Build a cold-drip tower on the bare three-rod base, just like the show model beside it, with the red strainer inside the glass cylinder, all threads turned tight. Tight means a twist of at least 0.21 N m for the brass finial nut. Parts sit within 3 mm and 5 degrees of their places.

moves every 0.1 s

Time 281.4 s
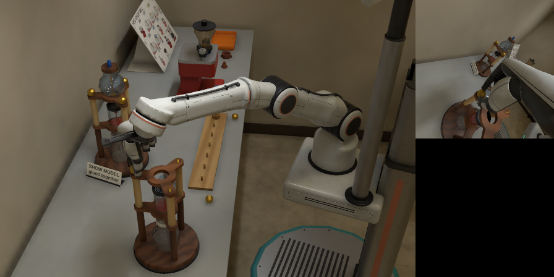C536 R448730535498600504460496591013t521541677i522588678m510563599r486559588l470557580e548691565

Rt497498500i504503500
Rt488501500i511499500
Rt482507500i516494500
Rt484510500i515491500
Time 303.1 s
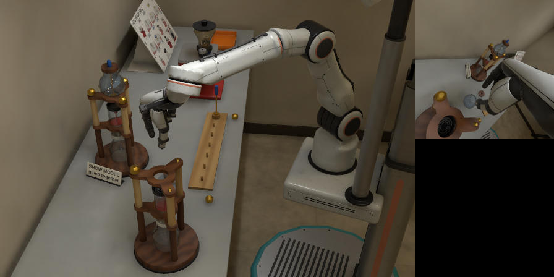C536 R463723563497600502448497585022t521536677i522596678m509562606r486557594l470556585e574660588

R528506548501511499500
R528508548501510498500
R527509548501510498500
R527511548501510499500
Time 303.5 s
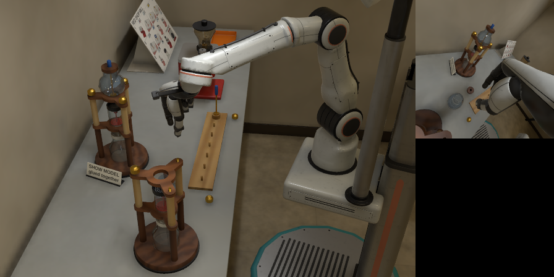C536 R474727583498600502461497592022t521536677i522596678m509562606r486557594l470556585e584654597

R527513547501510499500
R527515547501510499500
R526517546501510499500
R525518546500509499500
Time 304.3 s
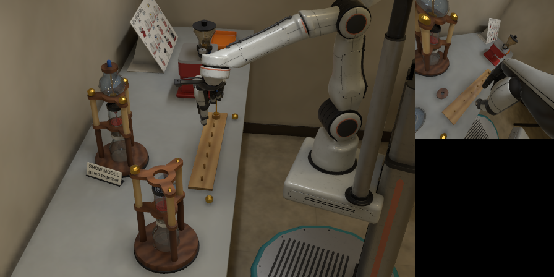C536 R495744623498600501485499599022t521536677i522596678m509562606r486557594l470556585e602650608

R522524545501507500500
R522524544501507500500
R521524545501507500500
R520525545501506500500
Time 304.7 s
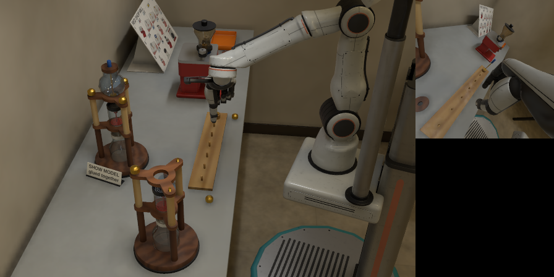C536 R503755642499600500495500600022t521536677i522596678m509562606r486557594l470556585e605650609

R519526545501505500500
R518526545502505500500
R518527545502505500500
R517527545501504500500
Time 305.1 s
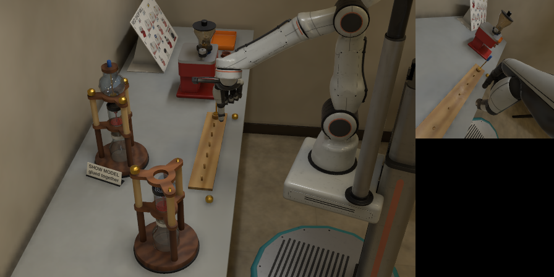C536 R511767661499600500502500600022t521536677i522596678m509562606r486557594l470556585e603650610

R517526545501504500500
R516526545502504500500
R515526546502503500500
R515526547502502500500
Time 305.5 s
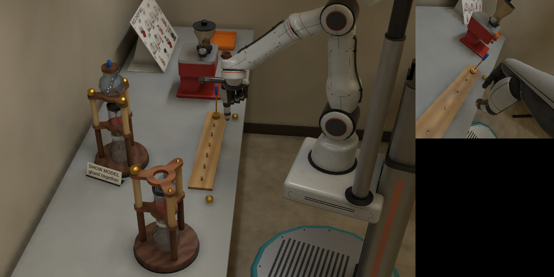C536 R517779681499600499506501600022t521536677i522596678m509562606r486557594l470556585e596651614

R514526547502502500500
R514526546502502500500
R513525547502502500500
R513524547502502500500
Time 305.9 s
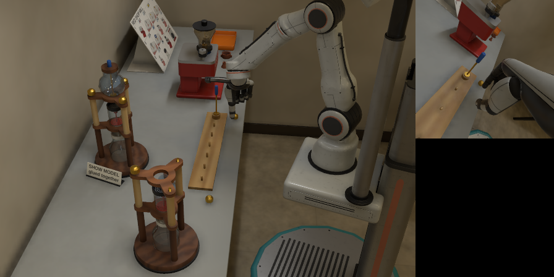C536 R523790701500600499508501600022t521536677i522596678m509562606r486557594l470556585e587654624

R511524547502502500500
R511523543
R508519532502501500500
R504514519
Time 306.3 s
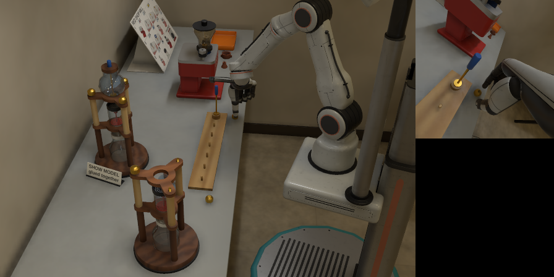C536 R526800717500600499510501599022t521536677i522596678m509562606r486557594l470556585e580659635

R501507510502501500500
hold
hold
hold
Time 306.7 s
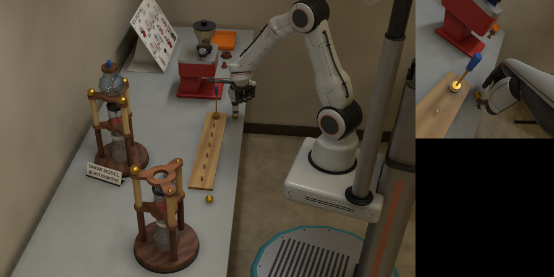C536 R526801718500600500511500599022t521536677i522596678m509562606r486557594l470556585e578660638

hold
hold
R501500500
hold
hold
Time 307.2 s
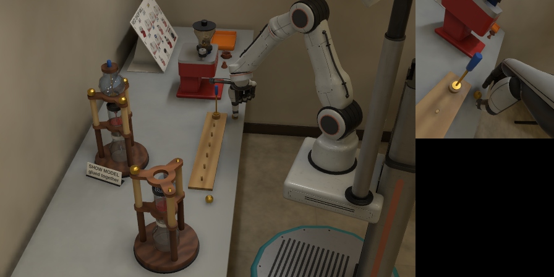C536 R526801719500600500511500599022t521536677i522596678m509562606r486557594l470556585e578660638

R500499500
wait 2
R500506500
R499512500
R499515499
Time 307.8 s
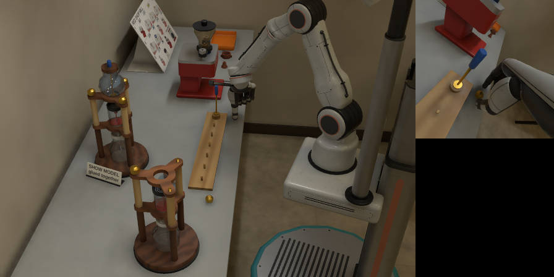C536 R526804719500600500511500599022t521536677i522596678m509562606r486557594l470556585e577661639

R500512499
R501506499
hold
R501500499i499501500
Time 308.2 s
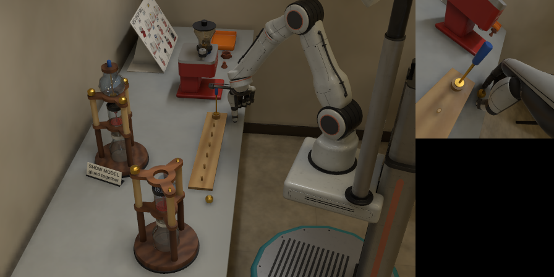C536 R526807719500600500511500599022t521536677i522596678m509562606r486557594l470556585e575663641

Rt500504500i499496500
Rt500506500i499494500
Rt500506500i500494500
Rt500505500i501492500
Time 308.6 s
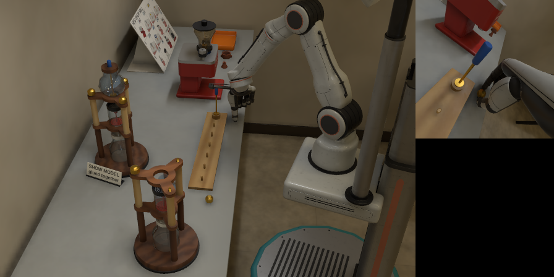C536 R526807719500600501511499599014t522542677i522592679m509561606r486557594l470556585e575663641

Rt500505500i501492500
Rt500505499i501492499
Rt500503499i500494498m500500499
Rt500507498i501491497m500500496r500500497l500500498
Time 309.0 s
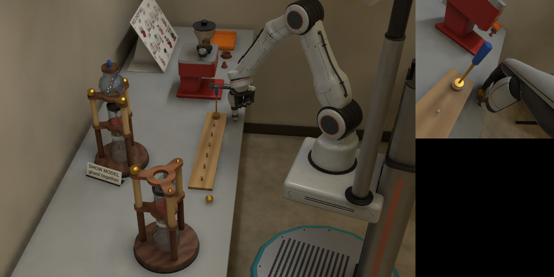C536 R526807719500600501511499599011t521543677i522588679m509562605r486557594l470556584e575663641

Rt501511497i502488496m500499495r500500496l501500496
Ri502489497m500500495r500500496l501501496
Rt501511497m500500495r500500496l501501496
R500500500t501509497i501491497m500500496r500500496l501501497
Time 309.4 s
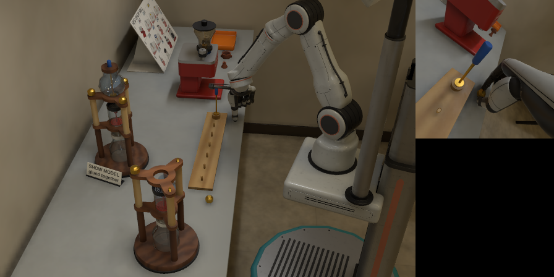C536 R526807719500600501511499599010t522543677i522587678m509562599r486557588l470557579e575663641

Rt501510497i501490497m500500496r500501496l500501497
Rt501511497m500500496r500501496l500501497
Rm500500496r500501496l500501497
Rm500500496r499501496l500501497
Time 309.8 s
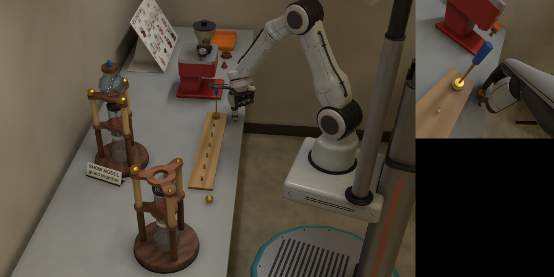C536 R526807719500600501511499599010t522543676i522587678m509562594r486558584l470558576e575663641

Rm500500496r499501497l500501497
R500499499
R500493498500499500500m500502498r500502498
R499485494500498500500t501509498i501492498m500502498
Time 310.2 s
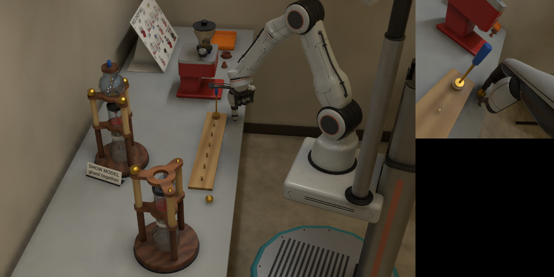C536 R525805718500600501510499600011t522543676i522587678m509563590r486559580l469559573e575662640

R497480482500495500500t501508498i501493498r500502499
R495479469500493499500t500505499i500496499m500500501r500501500
R492478459500491498500t501506499i501494499m500499503r500500502l501499502
R490477454499490497500t500507498i501493498
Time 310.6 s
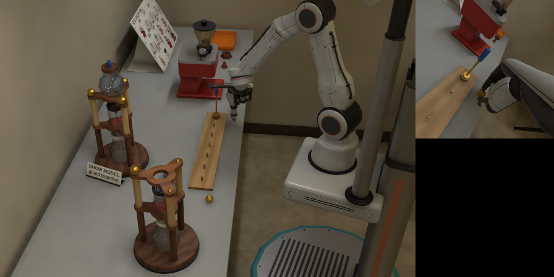C536 R523796704502600502499499600011t522543676i522588679m509563591r486560581l469558574e582657630

R488476451499490497500t500508498i501491497m500500501r499500500l500500501
R487477452499489498500t500509498i501490497m500501499r499501498l500501499
R487477452499488498500t501510498i502490497m500501498
R487477452499488498500i502489497l500500499
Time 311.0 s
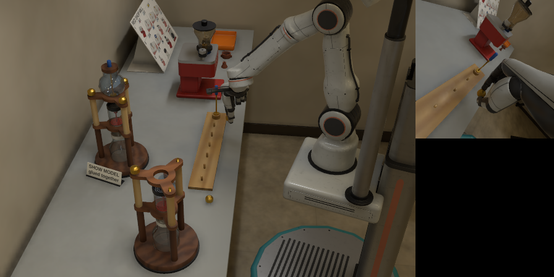C536 R518786683505600503482497598011t521544676i522587678m509564590r485561580l469559573e592652618

R485477453498488498500t501511497
R484476453498487498500r500501499
R484476453498486498500
R484476453498486498500
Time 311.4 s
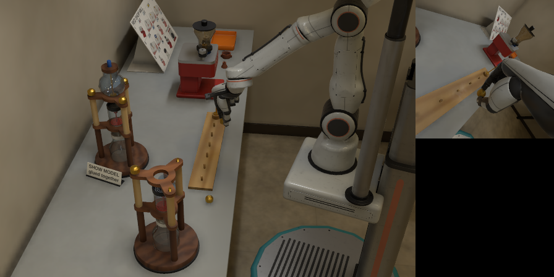C536 R512777665506600505466498594011t522544676i522587678m509564590r486561580l468559573e602650611

R482475454498486498500
R482475454499485499500
R481475454499484499500
R482475455498484499500
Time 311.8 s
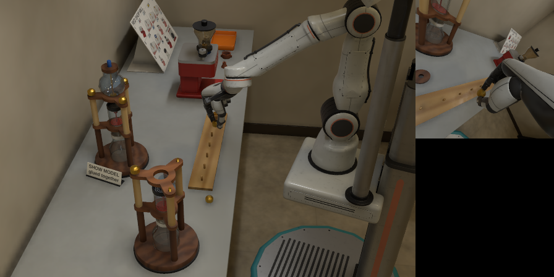C536 R504765643507599508444498583011t522544676i522587678m509564590r486561580l468559573e611650609

R481474455498484499500
R480474456498483499500
R480474456498483500500
R480474456498482500500
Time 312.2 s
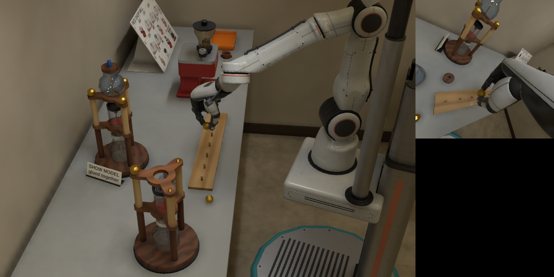C536 R497756626507599509427498569011t522544676i522587678m509564590r486561580l468559573e614650610

R480474455498482500500
R480474456498482500500
R480475456498481500500
R480475457498481501500
